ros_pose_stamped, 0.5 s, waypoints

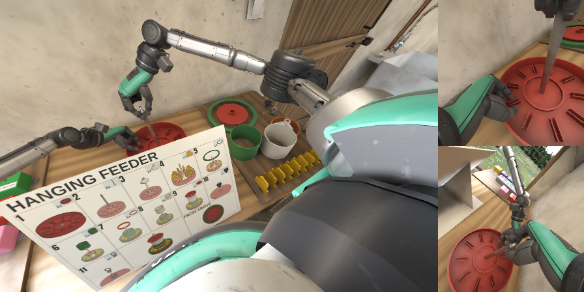R 531 -34 193, -1 3 -100, 4 100 3, 4, tips 15 38 124, 24 57 126, 5 56 125, -10 40 62, -21 40 56. L 568 46 28, -22 -36 -91, -87 48 2, 6, tips 15 -32 124, 16 -61 126, 6 -44 74, -10 -40 66, -22 -39 60. Base. Head -31 50. Camera 88 -40 518, 50 -33 -80, -52 -85 3
right_pose: {position: {x: 0.5308, y: -0.0345, z: 0.1933}, orientation: {x: -0.018, y: -1.000, z: -0.013, w: 0.006}}
right_gripper: {position: 0.0038}
right_thumb: {thumb_x: 0.0147, thumb_y: 0.0379, thumb_z: 0.1240}
right_index: {index_x: 0.0240, index_y: 0.0575, index_z: 0.1261}
right_middle: {middle_x: 0.0054, middle_y: 0.0561, middle_z: 0.1247}
right_ring: {ring_x: -0.0097, ring_y: 0.0403, ring_z: 0.0620}
right_little: {little_x: -0.0210, little_y: 0.0398, little_z: 0.0563}
left_pose: {position: {x: 0.5678, y: 0.0463, z: 0.0281}, orientation: {x: 0.497, y: -0.840, z: 0.103, w: 0.190}}
left_gripper: {position: 0.0055}
left_thumb: {thumb_x: 0.0149, thumb_y: -0.0321, thumb_z: 0.1243}
left_index: {index_x: 0.0158, index_y: -0.0612, index_z: 0.1260}
left_middle: {middle_x: 0.0058, middle_y: -0.0439, middle_z: 0.0740}
left_ring: {ring_x: -0.0103, ring_y: -0.0403, ring_z: 0.0661}
left_little: {little_x: -0.0217, little_y: -0.0390, little_z: 0.0598}
base: {forward: 0.0000, left: 0.0000, turn_left: 0.000}
head: {pan: -0.549, tilt: 0.878}

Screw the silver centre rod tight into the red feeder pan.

right_pose: {position: {x: 0.5277, y: -0.0323, z: 0.1958}, orientation: {x: -0.466, y: -0.885, z: -0.013, w: -0.005}}
right_gripper: {position: 0.0000}
right_thumb: {thumb_x: 0.0171, thumb_y: 0.0572, thumb_z: 0.1161}
right_index: {index_x: 0.0210, index_y: 0.0443, index_z: 0.1213}
right_middle: {middle_x: 0.0054, middle_y: 0.0481, middle_z: 0.1207}
right_ring: {ring_x: -0.0096, ring_y: 0.0412, ring_z: 0.0573}
right_little: {little_x: -0.0208, little_y: 0.0398, little_z: 0.0528}
left_pose: {position: {x: 0.5678, y: 0.0462, z: 0.0279}, orientation: {x: 0.497, y: -0.840, z: 0.102, w: 0.190}}
left_gripper: {position: 0.0053}
left_thumb: {thumb_x: 0.0147, thumb_y: -0.0322, thumb_z: 0.1244}
left_index: {index_x: 0.0157, index_y: -0.0610, index_z: 0.1259}
left_middle: {middle_x: 0.0058, middle_y: -0.0439, middle_z: 0.0739}
left_ring: {ring_x: -0.0098, ring_y: -0.0403, ring_z: 0.0659}
left_little: {little_x: -0.0215, little_y: -0.0390, little_z: 0.0599}
base: {forward: 0.0001, left: 0.0001, turn_left: 0.000}
